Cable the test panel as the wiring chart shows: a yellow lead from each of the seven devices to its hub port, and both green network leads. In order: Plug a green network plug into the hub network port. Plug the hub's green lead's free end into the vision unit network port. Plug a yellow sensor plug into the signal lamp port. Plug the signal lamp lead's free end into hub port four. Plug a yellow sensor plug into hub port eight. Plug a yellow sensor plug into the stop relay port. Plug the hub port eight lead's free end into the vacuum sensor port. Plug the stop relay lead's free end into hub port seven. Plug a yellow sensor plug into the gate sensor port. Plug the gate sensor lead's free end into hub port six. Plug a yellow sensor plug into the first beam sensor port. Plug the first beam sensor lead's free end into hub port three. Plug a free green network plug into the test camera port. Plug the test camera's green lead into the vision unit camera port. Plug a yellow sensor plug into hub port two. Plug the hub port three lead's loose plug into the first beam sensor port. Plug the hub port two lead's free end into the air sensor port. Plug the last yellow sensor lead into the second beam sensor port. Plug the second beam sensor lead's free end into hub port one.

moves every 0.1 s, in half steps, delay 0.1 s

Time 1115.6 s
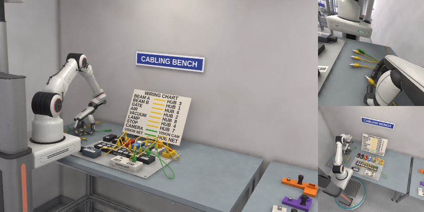C513 R391671735517595475417500444012t524543655i525591656m509562605r486557592l470556581e386548695

hold
R500494500498500498500
R498490502495498495500
R495486505491498493500m500500501
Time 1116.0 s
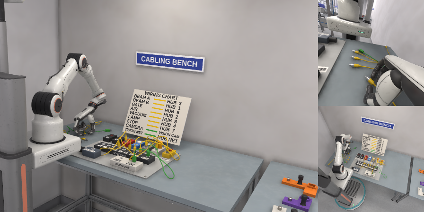C513 R391670735518595474417500444012t524543655i525591656m509562605r486557594l469556584e386548695

R490480511485500490500
R490476513482500487500
R490476513482500487500
R493480509485500490500
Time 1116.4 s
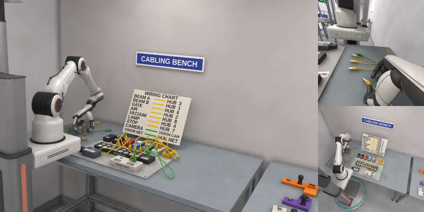C513 R390666738525590464418500443012t524543655i525591656m509562605r486557594l469556584e383553698

R497486506489500492500
hold
R498498498
hold
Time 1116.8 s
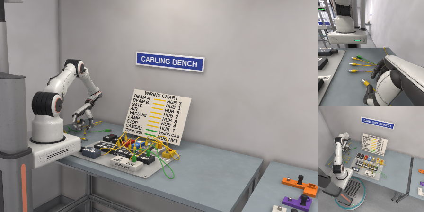C513 R389663739529586458418500443012t524543655i525591656m509562606r486557594l469556584e381558700

hold
R503502494500508500500
R505506491498518500500
R508512487498530500500
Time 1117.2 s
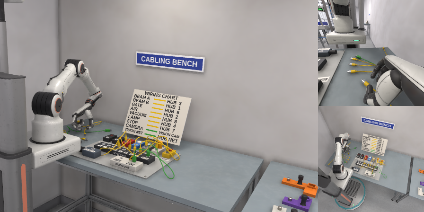C513 R389664738527586457415500447012t524543655i525591656m509562606r486557594l469556584e381557700

R508516485500538500500
R511518483500538500500
R508518485502532500500
R505518491502520500500
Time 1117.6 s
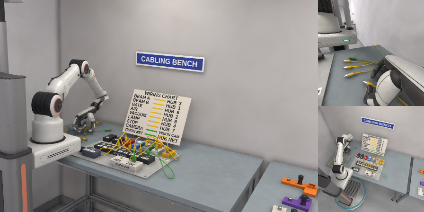C513 R390668735515585450404500471012t524543655i525591656m509562606r486557594l469556584e388557699

R503516494502508500500
R501514496
R500510498
R500504498500500500500
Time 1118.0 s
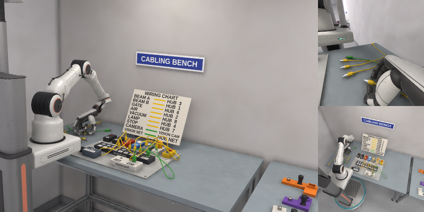C513 R390671734512586450403500477012t525543654i525591656m509562606r486557594l469556584e390558698

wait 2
Rt499501500i500499500
Rt499504500i500496500
hold
Ri500496500
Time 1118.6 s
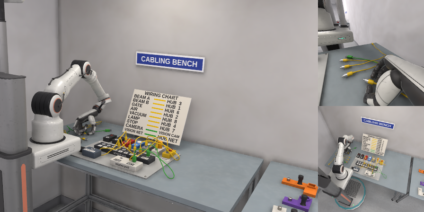C513 R390672734512585450403500477010t525544654i525589656m509562606r486557594l469556584e390558699

Rt499502500i500496500
Rt499502500i500496500
Rt499503500i500496500
Rt499503501i500496501
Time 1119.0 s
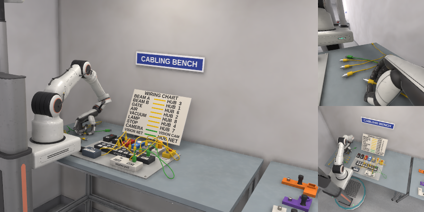C513 R390672734512585450403500477005t525547654i525585656m509562606r486557594l469556584e390558699

Rt499503500i500495500
Rt499500500i500499500
Rt500503499i501496498m500500497r500500498l501500498
Rt500506498i501494497m500499495r500500496l501501496
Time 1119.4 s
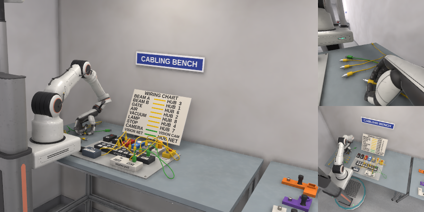C513 R390672734512586450403500477002t525549655i526582657m509562606r486557594l469556584e390558699

Rr500500496
Rt500506498m500500495r500500496l501501496
Rm500500495r500500496l501501497
Rr500500496l501501497
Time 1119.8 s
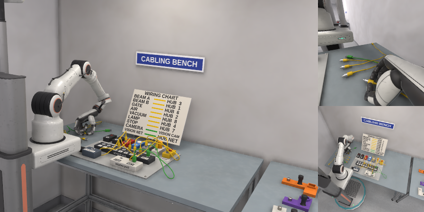C513 R390672734512586450403500477000t525549654i526581656m509561600r486557590l470557580e390558699

Ri501494497m500500496r499501496l500501497
Rm500500496r499501496l500500497
Rm500500496r500501496l500501497
Rm500501496r500501496l500501497
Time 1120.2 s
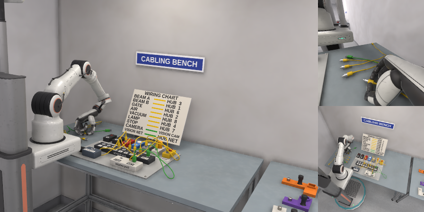C513 R390672734512586450403500477000t525550654i526581656m509562594r486558584l470558576e390558699

hold
Rm500502498r499502498l500501498
hold
hold
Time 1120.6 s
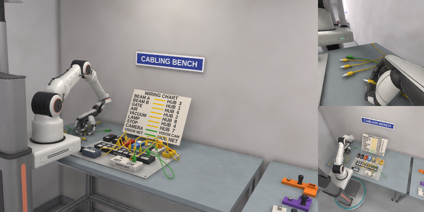C513 R390672734512586450403500477001t525550654i526581656m509564590r486560580l469560572e390558699

Rm500501499r500502499
hold
R499500496t501512495i502489494m500500502r500500501l501499502
R499496496t502520491i504482490
R501486496t502523488i504479487m500499501l501499501
R500470498t502520490i502480488m500500499r500501499l500500499
R503454496502500500500t502517492i498484491m500501497r500501497l500501498
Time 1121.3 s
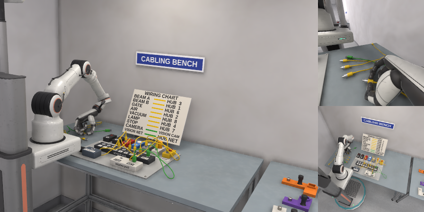C513 R390671734512585449403500477000t525551654i531580656m509564591r486560581l469559574e390557698

R505444495506500503500t503512494i499488494m500501497l500501498
R512438490512500504500t503510495i500490495r499501498
R518436485517500507500t503513494i502488494
R525442479523500507500t502512494i502489494
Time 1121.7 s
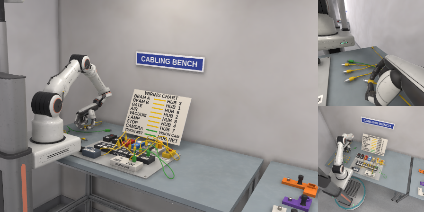C513 R391660734511588454403500477001t524551654i526580656m509565588r486561579l469560571e390548693

R532452476529498508500t502512495m500500501
R532462472533498511500t502511495i502490495
R534468473533498511500l500500501
R536472473535498511500
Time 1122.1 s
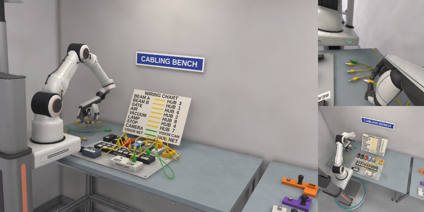C513 R397650730506596474403499475001t525551654i526580657m509564588r485561578l469560571e392532680

R534474473535498511500r500500501l501500501
R535478471535500511500
R537480471535498511500
R536480473535498511500
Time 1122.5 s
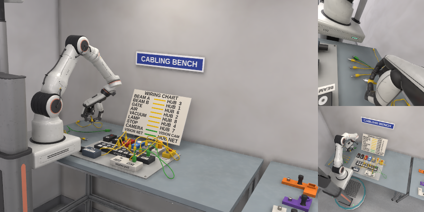C513 R404645726498600501403498474001t525551654i527580657m509565589r485561579l468560572e394522666

R537480471535498511500
R537480469535498511500
R537480469537498511500
R539480469539498512500
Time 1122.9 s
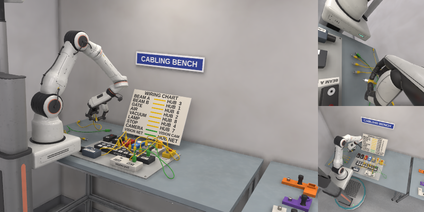C513 R412640721489596527404497472001t525551654i527580657m509565589r485561580l469560572e396517654

R539480469541498512500
R543482468543498512500t502513494i501487493
R545486466545498513500t503515493i502485492
R546496464545498513500t503518492i503483491
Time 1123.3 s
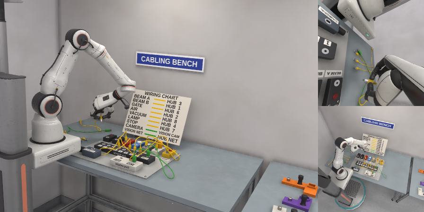C513 R420635716481581555405498470001t525551654i526580657m509565589r485561580l469560572e400515646

R543504468543498512500t503520490i504481489
R534518473537498511500t503522489i504480488
R527530480529498508500t504523488i505479487
R516540488518498505500
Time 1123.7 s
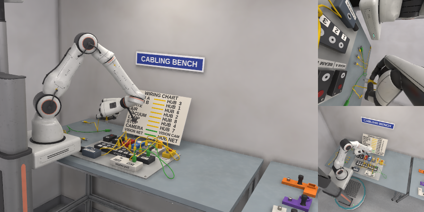C513 R429635711473557577405499468000t525551654i526580657m509565589r485561580l469560572e412520643

R507548493508500501500
R500546498t503520489i504481488r500500499
R498540498t504522488i505479487
R498530498
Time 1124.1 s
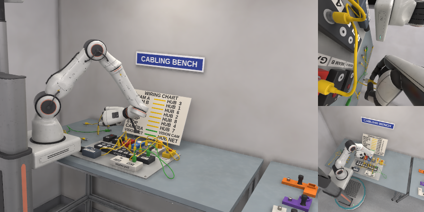C513 R431644709471549582406500467000t525551654i526580657m509565589r485561579l469560572e422527644

R498520500
R498508500t503522488
Rt503518491i504482490
R500500498500500500500t502514493i503486492m500500498r500501498l500501498
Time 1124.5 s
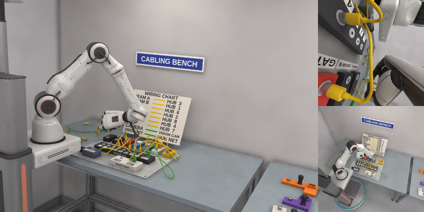C513 R431649709471549582406500467000t526551654i526580656m509565589r486561579l469560572e424529646

Rt501510496i502490495
Rm500500499r500501499l500500499
Rm500500501l501499501
R496502499
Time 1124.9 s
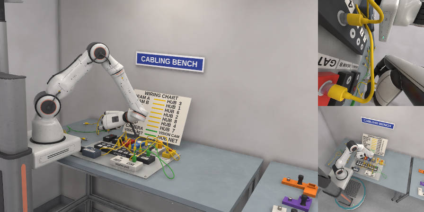C513 R431649709471549582406500467000t525551655i526580657m509565587r486562578l468561570e424530646

R496506499r500500501
R496514499502500498500
R496518499
R496518497
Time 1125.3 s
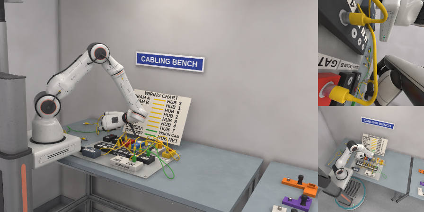C513 R431651709471549582406500467000t525551655i526580657m509565588r486562579l468560571e425530646

R498514498
R498510500
R498508500
R498508498
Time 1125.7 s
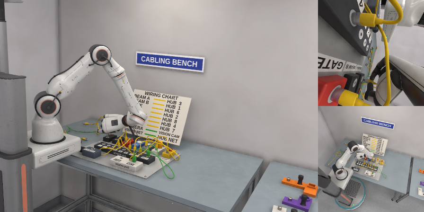C513 R430655709471549582406501467000t525551655i526580657m509565588r486562579l469560571e427532647

R498508498
R498508500t501512495i502488494m500499501l501500501
R498510500t502514493i503486492
R500512500t503516492i503484491
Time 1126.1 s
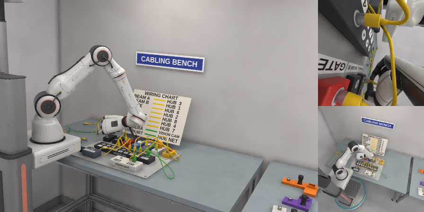C513 R430656709471549582406501467000t525551654i526581657m509564588r486562579l469560572e428533647

R500512500t504518491i504482490
R500514502t504520490i504480489
R500514502t504522489i504478487
R500512502t505522488
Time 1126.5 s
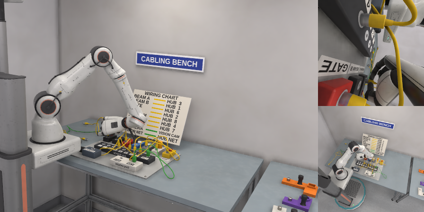C513 R430658709471549582406501467000t524551654i528581657m509564589r486562579l469560572e429534648

R500512502t505522488
R500512502
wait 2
R500510502502500500500t504518491i503482489
Rt502507497i501493496
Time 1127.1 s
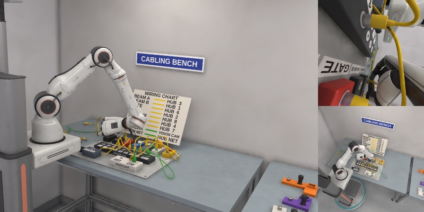C513 R430659709471549582406501467000t522552654i526581657m509564589r486562579l469560572e429535648

Rt500499500i499500500
Rt501498500i498501500
Rt501498500i499502500
R498500502t501498500i500502500
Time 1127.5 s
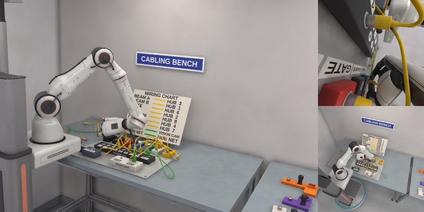C513 R430660709471549582406500467001t521550654i526582657m509564589r486562579l469560572e430536648

R498498502t501495501i500506500m500500502r500499501l500499501
Rt502489503i499510500m500499508r500497504l501498505
Rt502492501i498508500m500499508r500495506l500498504
Rt502497500i499503500m499500509r500497508l501498508
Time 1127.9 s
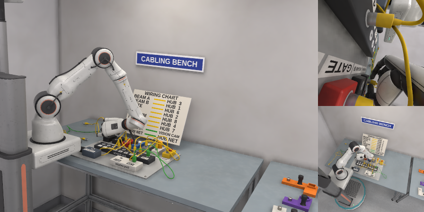C513 R430660709471548583406501467010t522544655i526589657m509563592r486560581l469558574e430536648

Rm499500508l500499505
Rm500499507r500500504l500501504
Rt500501500m500500503r500500503l501500502
R498496498m500500502r500500503l501500502
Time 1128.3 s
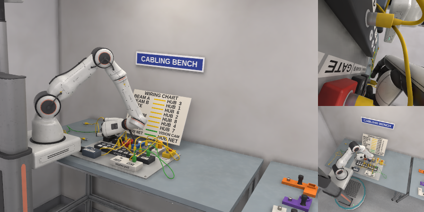C513 R430660709471548583406501467014t524541655i525592657m509562603r486557589l469557581e430536648

Rr500500503
R500494500r500500503l500499502
R500494500
R501494496
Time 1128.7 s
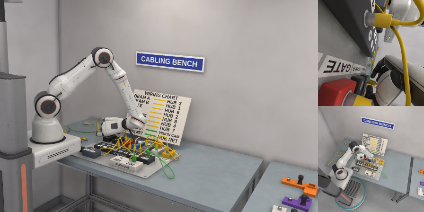C513 R430659709471548583406501467014t524542655i525592657m509562605r486557593l469557583e429535648

R499492490
R503486482
R505480477
R508464475
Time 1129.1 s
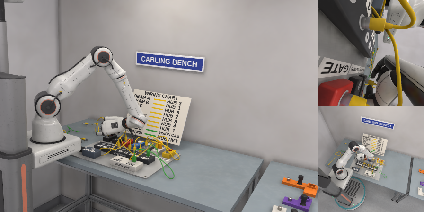C513 R431657708471548583406501467014t524542655i525592657m509562605r486557594l469556584e429534646

R507448477
R507432481
R504424484
R502434488
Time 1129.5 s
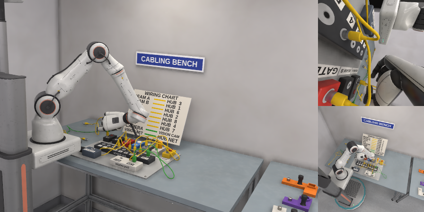C513 R433647703472549583406501467014t524542655i525592657m509562605r486557594l469556584e424528642

R499456494
R498478498
R500492500
hold
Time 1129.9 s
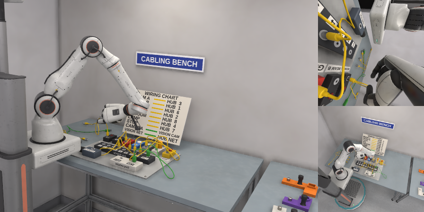C513 R433636701472549582406501467014t524542655i525592657m509562605r486557594l469556584e418522639

hold
hold
hold
hold
R496500501
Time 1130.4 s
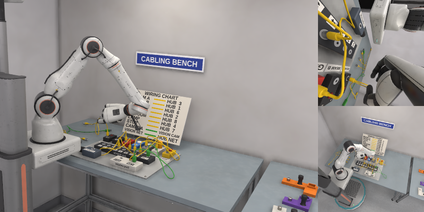C513 R433636701471548583406501467014t524542655i525592657m509562605r486557594l469556584e418522639

hold
hold
hold
R495498505496504501500i500498499l501500500
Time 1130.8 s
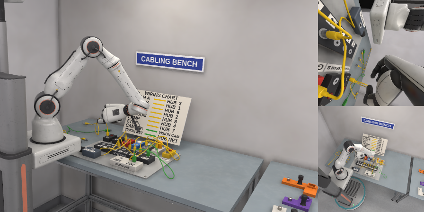C513 R433637701471548583406501467014t524542655i525592657m509562605r486557594l469556584e418522639

R492500515490506502500t500503499i500496499m500500498r500500498l501500499
R484502528483510506500t500501499i500499499m500500501r499500500l501500500
R478504539475516506500t500501500i499500500m500500501
R472504551468522509500t500499501r500500501
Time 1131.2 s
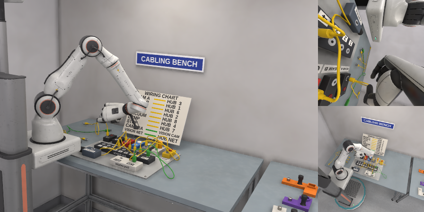C513 R431637705474554580404496471011t524543654i525589656m509562604r486557593l470556584e416522640

R469504562464526511500
R468506566462528513500
R466506568461530515500
R466506568463530515500
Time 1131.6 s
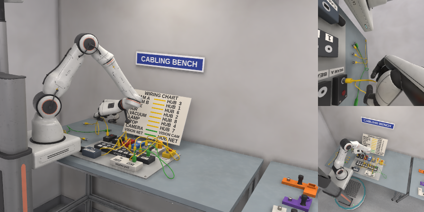C513 R426640717483572567402483492012t524543655i525591656m509562605r486557594l470556584e410519645

R468506568466532513500
R468506568468534513500
R468506568467534515500
R468506566469534516500
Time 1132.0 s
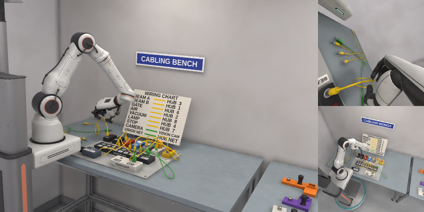C513 R419642731488587548406475522012t524543655i525591656m509562605r486557594l470556584e405519651

R468506568471536516500
R468508566473536516500
R468508566473536516500
R468508566475538517500
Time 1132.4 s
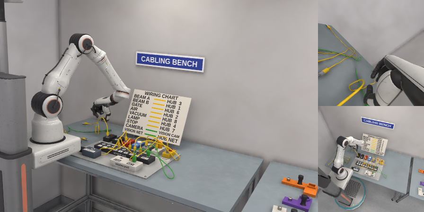C513 R412645746487595529419473552012t524543655i525591656m509562605r486557594l470556584e401521658

R468506568475540517500
R468506566477540517500
R468508566479540517500
R468508566479540519500
